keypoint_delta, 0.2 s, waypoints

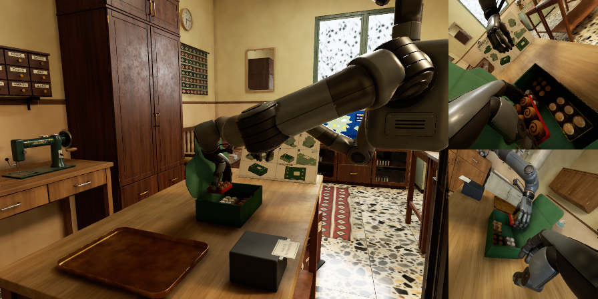R 168 229 1218, -14 99 -9, -83 -17 -53, 28, tips 17 24 124, 26 69 125, 6 69 124, -15 69 121. L -17 286 1002, -8 100 1, -41 -2 -91, 92, tips 16 12 122, 28 -97 124, 6 -97 125, -17 -97 121. Camera 400, 0 15 99, 100 1 0

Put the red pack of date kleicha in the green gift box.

R500500500503501502495500497t499500500i500501500m500501500r500501500 L502557510493483484478509455t500490503i500506501m500504500r500502500
